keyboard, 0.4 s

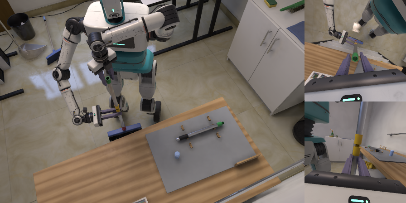R -239 1258 657, 97 0 22, 22 0 -97, 21. L -244 917 655, -1 100 -1, 68 2 73, 38. Base. Camera 1309, -2 87 50, 100 3 0

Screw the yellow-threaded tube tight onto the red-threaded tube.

R> x21 L> x38
